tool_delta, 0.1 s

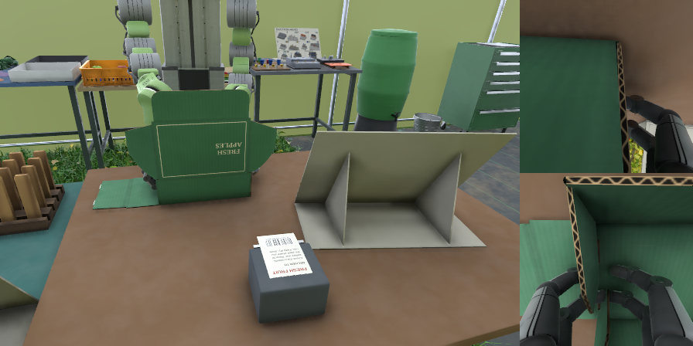R -255 475 829, -1 100 -2, 96 1 27, 18, tips 19 -20 141, 18 13 140, -18 6 134, -18 -7 134. L -33 463 876, 12 79 -61, 97 3 24, 6, tips 19 13 130, 18 -9 128, -18 -10 128, -18 13 130. Base. Camera 486, 2 45 89, 100 -3 0

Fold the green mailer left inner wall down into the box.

R503502514498500500533t500483505i500519504m500488492r500513492 L520502517497492501494t500495498i500501499m500503498r500494497 B500500500
